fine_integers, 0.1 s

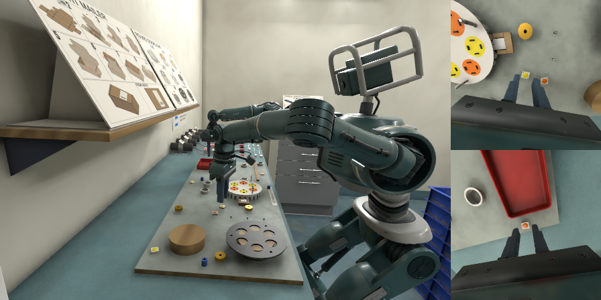R 589 -386 52, 0 0 -100, 100 -6 0, 26. L 497 122 52, 0 1 -100, 31 95 1, 26. Base. Camera 455 828 392, 5 -97 -25, -100 -6 3
58867,-38602,5150,22845,21523,21,2593,49664,12215,5157,4992,30987,96,2613,0,0,0

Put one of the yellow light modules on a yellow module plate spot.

58880,-38614,5170,22845,21524,18,2593,49625,12164,4724,4981,30984,93,2613,-15,-5,0
